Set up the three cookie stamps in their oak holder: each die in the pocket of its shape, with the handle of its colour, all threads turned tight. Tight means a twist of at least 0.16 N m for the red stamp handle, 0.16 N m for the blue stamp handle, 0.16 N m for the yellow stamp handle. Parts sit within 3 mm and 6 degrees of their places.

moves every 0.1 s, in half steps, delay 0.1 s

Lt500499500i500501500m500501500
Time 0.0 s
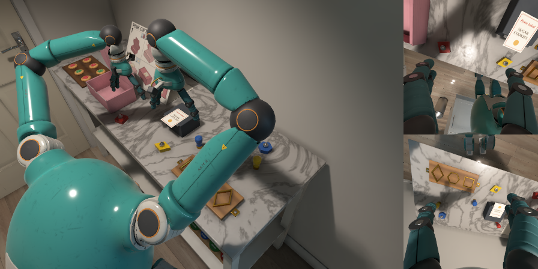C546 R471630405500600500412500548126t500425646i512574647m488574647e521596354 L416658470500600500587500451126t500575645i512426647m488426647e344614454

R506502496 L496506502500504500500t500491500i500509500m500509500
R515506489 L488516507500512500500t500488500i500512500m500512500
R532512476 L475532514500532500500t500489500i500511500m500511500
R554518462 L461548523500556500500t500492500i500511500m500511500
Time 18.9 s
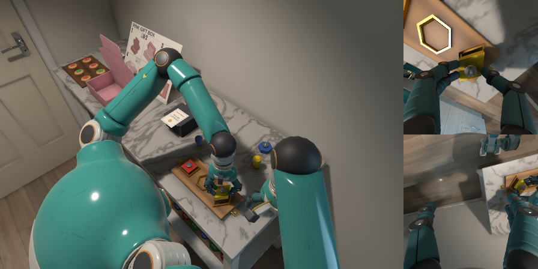C546 R531642319500600500447500585126t500425646i512574647m488574647e527619253 L506693372500600500597500476038t500527645i512473647m488473647e468605429

hold
hold
L502508500
L502518500498498500500
L502520502
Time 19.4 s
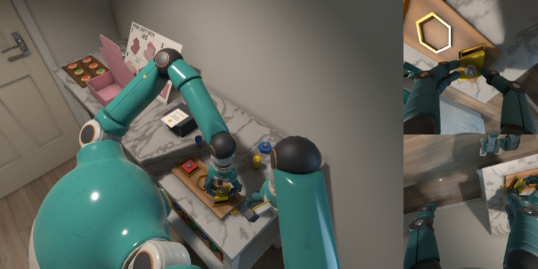C546 R531642319500600500447500585126t500425646i512574647m488574647e527618253 L506694372500600500597500476038t500527645i512473647m488473647e469605429

L502516500500500500500
L500514500
L500514500
L498514500
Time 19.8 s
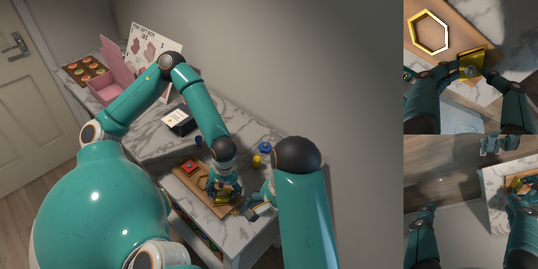C546 R531642319500600500447500585126t500425646i512574647m488574647e527618253 L507698372500600500597500477038t500527645i512473647m488473647e470607429

L500510500
L500506500
L500502500
hold
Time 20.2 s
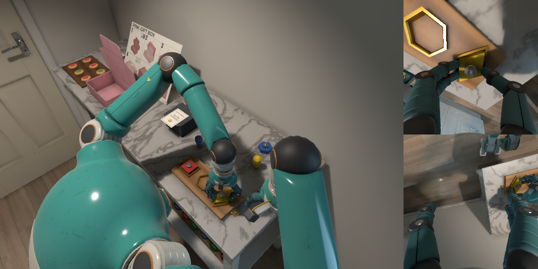C546 R531642319500600500447500585126t500425646i512574647m488574647e527618253 L507701372500600500597500477038t500527645i512473647m488473647e471608429

hold
Lt500492498i500507498m500507498
Lt500501500i500501500m500501500
Lt500501500i500498500m500498500
Lt500502500i500497500m500497500
Lt500502500i500496500m500496500
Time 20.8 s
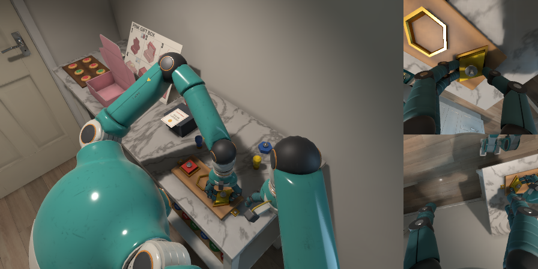C546 R531642319500600500447500585126t500425646i512574647m488574647e527618253 L507701372500600500597500477041t500530646i512472647m488472647e471608429

hold
hold
hold
L500494500t500508500i500492500m500492500
L500482500t500512500i500489500m500489500
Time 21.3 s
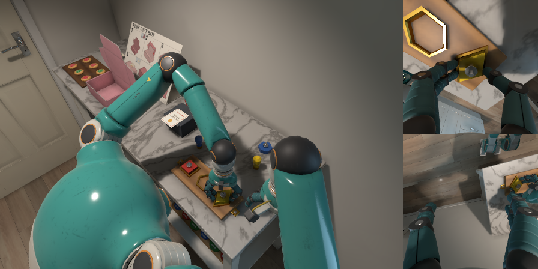C546 R531642319500600500447500585126t500425646i512574647m488574647e527619253 L507701372500600500597500477047t500532646i512468647m488468647e471609429

L502466506
L507448516500496500500
L518444535500492500500
L536452562500488500500
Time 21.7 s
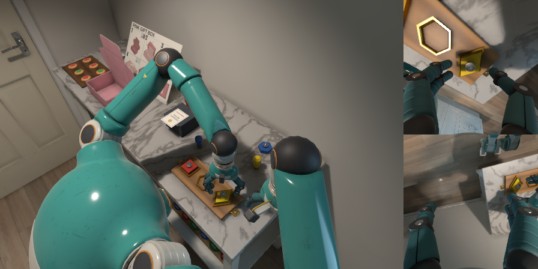C546 R531642319500600500447500585126t500425646i512574647m488574647e527618253 L508692375500600500598500479068t500543646i512458647m488458647e468606431

L557468578500484502500e486504529
L574482583500480502500
L580492583500478500500
L582498587502478500500
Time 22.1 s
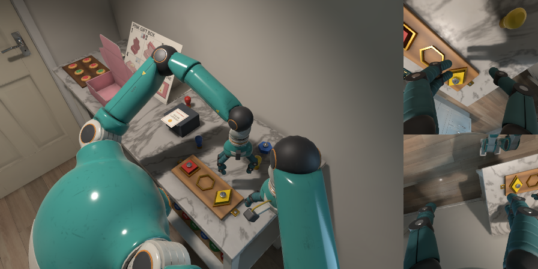C546 R531642319500600500447500585126t500425646i512574647m488574647e526618253 L521685391499600499600501492068t500543646i512458647m488458647e466607437

L580502589502478500500
L574506589502478498500
L570510591502480498500
L567514596502484498500
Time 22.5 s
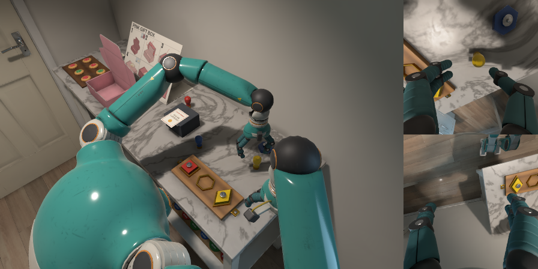C546 R531642319500600500447500585126t500425646i512574647m488574647e527618253 L539686411500600499600501508068t500543646i512458647m488458647e470615439

L560520588502488498500
L551524575500490500500
L540522555500494500500
L527516536
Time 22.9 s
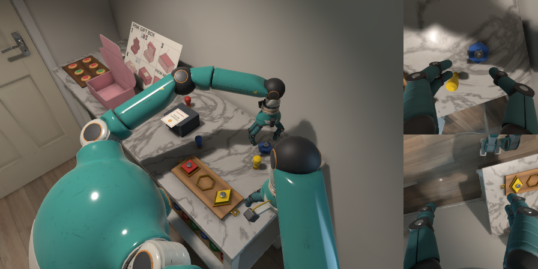C546 R531642319500600500447500585126t500425646i512574647m488574647e527618253 L551691429499600499598501517068t500543646i512458647m488458647e477626437

L513508519
hold
hold
L500500500
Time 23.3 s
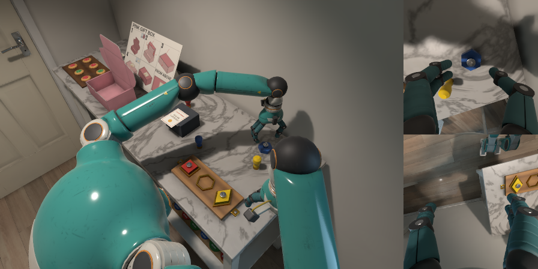C546 R531642319500600500447500585126t500425646i512574647m488574647e527618253 L554692433499600499598501517068t500543646i512458647m488458647e479631435

hold
L502504500
L502508500502500498500
L502520498
L502534498502498500500
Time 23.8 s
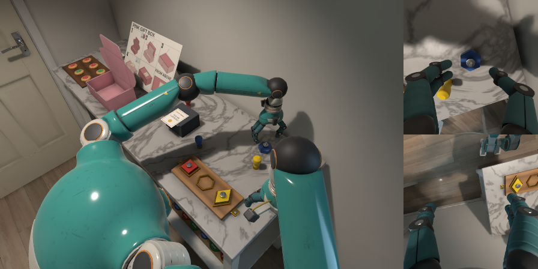C546 R531642319500600500447500585126t500425646i512574647m488574647e527618253 L554693433500600500598500517068t500543646i512458647m488458647e479631435

L500546498t500495500i500505500m500505500
L500546500e504516502
L500536500t500495500i500505500m500505500e502512502
L500526500t500496500i500503500m500503500e498508502
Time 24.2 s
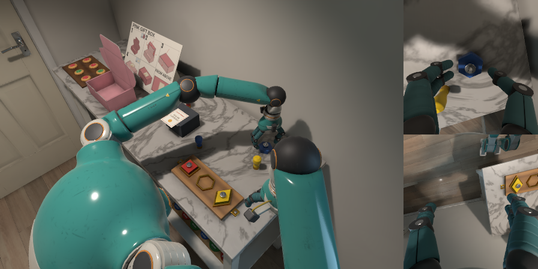C546 R531642319500600500447500585126t500425646i512574647m488574647e526618252 L554702432500600501598500518062t500540646i512461647m488461647e480634435

L500516500t500499500i500501500m500501500
Li500501500m500501500
hold
Lt500496500i500504500m500504500
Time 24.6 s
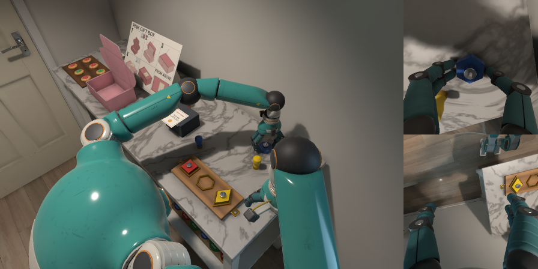C546 R531642319500600500447500585126t500425646i512574647m488574647e527618253 L554706432500600501598500518057t500537646i512463647m488463647e480636435

Lt500495500i500505500m500505500
Lt500495500i500505500m500505500
Lt500495500i500505500m500505500
Lt500498500i500501500m500501500
Lt500494498i500504499m500504499
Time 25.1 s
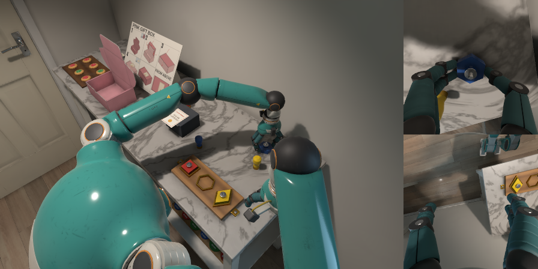C546 R531642319500600500447500585126t500425646i512574647m488574647e527618253 L554706432500600501598500518047t500532645i512468647m488468647e480636435

Lt500487497i500509498m500509498
Lt500483495i500513497m500513497
Lm500513497
Lt500483495i500514497m500514497
hold
Lt500484496
hold
L500496500
L498486500
L492472499
L467454490500492500500
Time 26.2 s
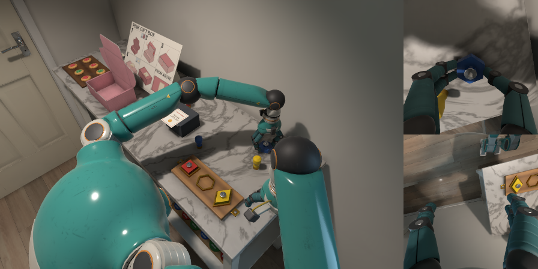C546 R531642319500600500447500585126t500425646i512574647m488574647e527618253 L554704432500600501598500518045t500531645i512469646m488469647e480635436

L441442482500486500500
L416440474500478500500
L401448463498470500500
L400466443498466500500e430426527
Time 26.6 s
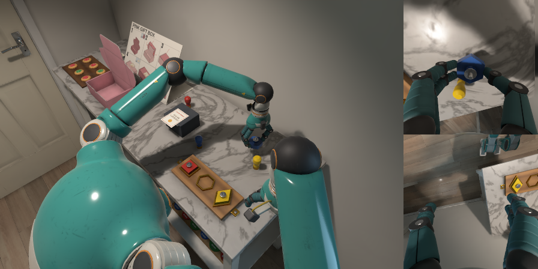C546 R531642319500600500447500585126t500425646i512574647m488574647e527618253 L542693429501600501596499528045t500531645i512469646m488469647e470621443

L403484424498466502500e446436506
L406496414498466502500e461446493
L410502412500468502500
L410510412500474502500e479470491
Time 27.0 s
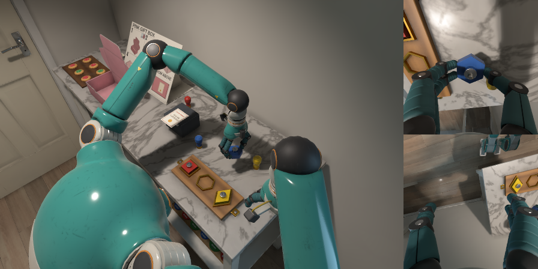C546 R531642319500600500447500585126t500425646i512574647m488574647e527618253 L518689411501600501584499554045t500531645i512469646m488469647e457607446

L408516418498478502500e486482495
L415518430498484500500e492492499
L426518443498490500500e498498500
L445514460498494502500e502500500
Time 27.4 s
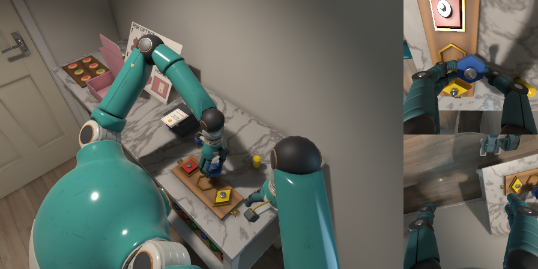C546 R531642319500600500447500585126t500425646i512574647m488574647e527618253 L498693395501600501575498566045t500531645i512469646m488469647e454601445

L466508476e504506502
L485504489e504508504
Le502506504
hold
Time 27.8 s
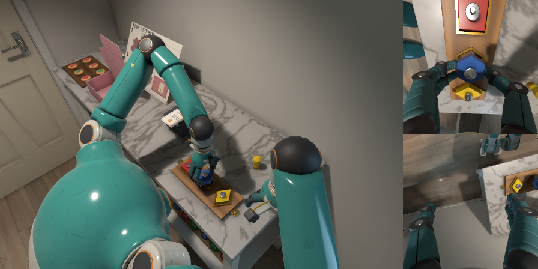C546 R531642319500600500447500585126t500425646i512574647m488574647e527618253 L492694390500600500574499567045t500531645i512469646m488469647e454602445

hold
L500508498
L498516498
L498518500
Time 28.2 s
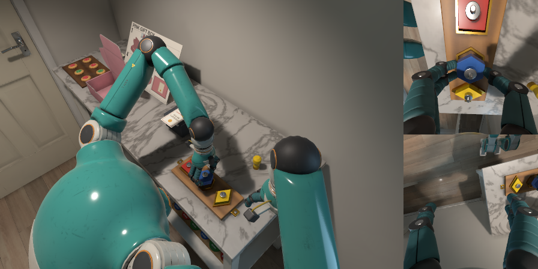C546 R531642319500600500447500585126t500425646i512574647m488574647e526618252 L492695390500600500574500567045t500531645i512469646m488469647e455602445

L500516500
L500514500
L500514500
L500512500
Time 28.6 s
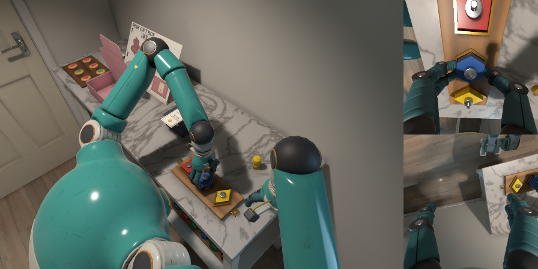C546 R531642319500600500447500585126t500425646i512574647m488574647e526618252 L492699390500600500574500567045t500531645i512469646m488469647e456604445

L500510500
L500506500
hold
hold
Lt500492498i500507499m500507499
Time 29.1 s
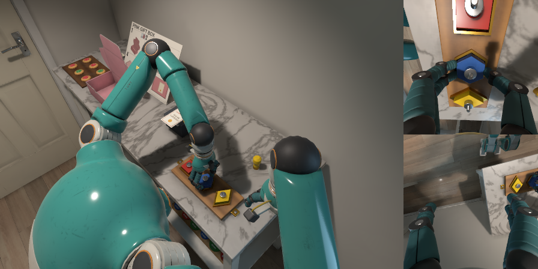C546 R531642319500600500447500585126t500425646i512574647m488574647e526618252 L492701390500600500574500567045t500531645i512469646m488469646e457605445

Lt500499500i500500501m500501500
Lt500501500i500498500m500498500
Lt500502500i500497500m500497500
Lt500502500i500497500m500497500
hold
Li500498500m500499500
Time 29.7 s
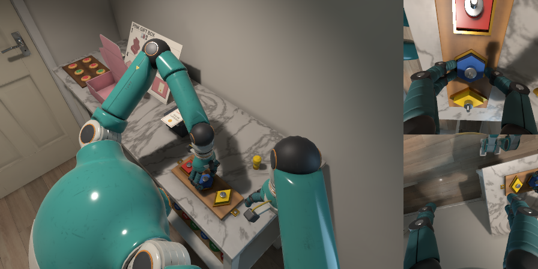C546 R531642319500600500447500585126t500425646i512574647m488574647e526618252 L492701390500600500574500567050t500534645i512467646m488466646e458605445

Lt500501500i500499500
L500494500t500504500i500497500m500497500
L500480500
L496458504500494500500m500498500
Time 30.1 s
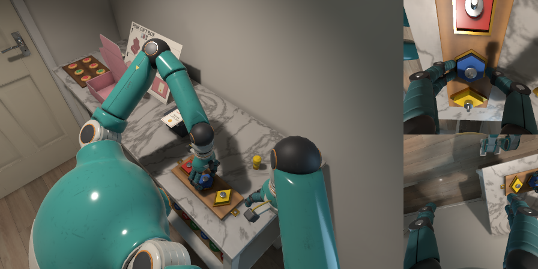C546 R531642319500600500447500585126t500425646i512574647m488574647e526618252 L492700390500600500574500567055t500537646i512464646m488464646e457605445

L491436511500486500500e459482519
L482428533500474500500t500498500i500501500m500501500e443494542
L476438566500464500500t500493499i500505500m500505500e428514565
L474456594500454502500t500499500i500501500m500501500e414518568
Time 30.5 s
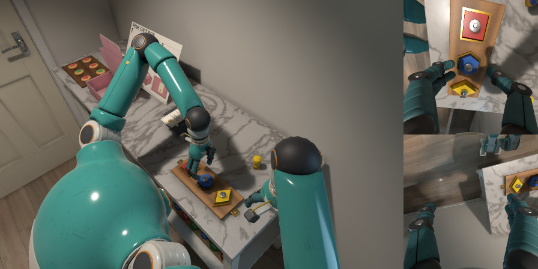C546 R531642319500600500447500585126t500425646i512574647m488574647e527618253 L489686395501600500563499577057t500537645i512464646m488464646e449602450

L477472612500444502500t500493499i500506499m500506499
L482482619500438500500t500499500i500502500m500502500e408532558
L484488621502434500500t500495500i500504500m500504500e415540552
L484494625502432502500t500502501i500499501m500499501e422536537
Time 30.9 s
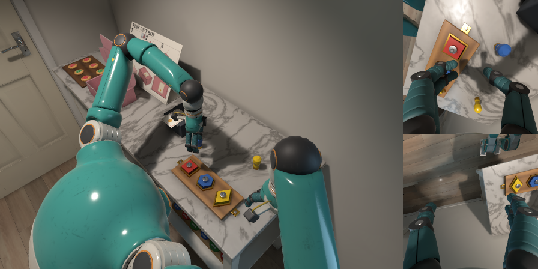C546 R531641319500600500447500585126t500425646i512574647m488574647e527618253 L485680420501600499525500597047t500532645i512468646m488468646e429608464

L486498623500432502500e430530527
L488500623502432500500i500499500m500499500e437528520
L488502623502434502500t500501500e449522513
L486506623502436502500
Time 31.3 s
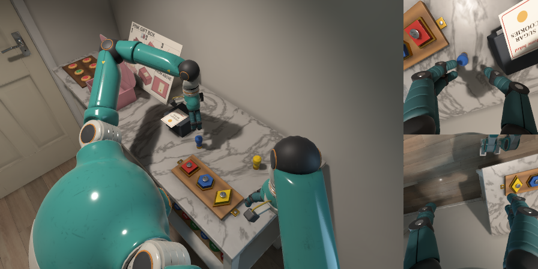C546 R531642319500600500447500585126t500425646i512574647m488574647e526618252 L482680448500600499473501596049t500533646i512468647m488468647e412615471

L484506621502440500500
L480510620502444500500
L478512614502450500500
L477512606502456500500
